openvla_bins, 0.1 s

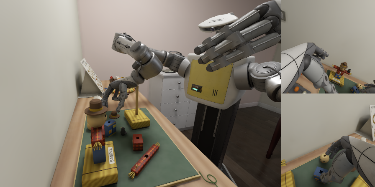R -121 52 549, -32 94 -14, -83 -21 52, 55, tips 13 14 134, 25 87 136, 6 84 136, -11 43 72. L 144 -80 269, -66 42 63, 61 -19 77, 104, tips 9 10 133, 25 -112 135, 6 -113 135, -11 -113 131. Base. Camera 1156, 3 -95 -31

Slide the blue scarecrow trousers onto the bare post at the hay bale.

129 130 128 128 128 128 120 128 131 128 128 127 128 128 126 127 128 128 128 128 128 128 128 128 128 255 128 128 128 128 128 128 128 128 128 128 128 128 128 128 128
